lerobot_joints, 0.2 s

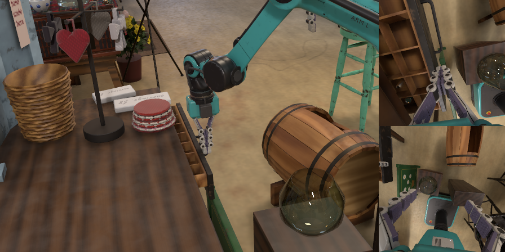R joints -28 41 109 0 90 28, 600 121 882, 0 0 -100, 0 -100 0, 116. L joints 29 74 138 0 90 -29, 608 495 581, 0 -1 -100, 0 -100 1, 0. Torso joints 36. Camera -592 728 1285, 88 -14 -46, -20 -98 -9
{"right_j1.pos": -27.7, "right_j2.pos": 41.0, "right_j3.pos": 109.5, "right_j4.pos": 0.0, "right_j5.pos": 89.9, "right_j6.pos": 27.7, "right_grip.pos": 100, "left_j1.pos": 28.8, "left_j2.pos": 73.5, "left_j3.pos": 138.1, "left_j4.pos": 0.2, "left_j5.pos": 90.1, "left_j6.pos": -28.8, "left_grip.pos": 0, "t1.pos": 35.8}

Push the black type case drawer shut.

{"right_j1.pos": -27.7, "right_j2.pos": 41.0, "right_j3.pos": 109.4, "right_j4.pos": -0.1, "right_j5.pos": 89.9, "right_j6.pos": 27.7, "right_grip.pos": 100, "left_j1.pos": 29.8, "left_j2.pos": 74.2, "left_j3.pos": 137.0, "left_j4.pos": 0.0, "left_j5.pos": 89.9, "left_j6.pos": -29.8, "left_grip.pos": 0, "t1.pos": 35.8}
